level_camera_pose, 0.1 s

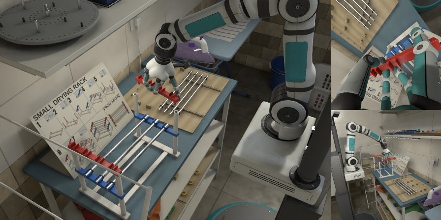R -37 781 1000, -17 97 15, -67 0 -75, 16, tips 0 -16 146, 89 -29 145, 9 14 146, -9 14 145, -89 -29 145. Base. Camera 1921, 0 67 75, 100 0 0
R491695500483597515433500425016t500500500i500500500m500500500r500500500l500500500 B500500500

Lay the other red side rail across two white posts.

R490692491481597513442500419001t500528480m494477486r504479488
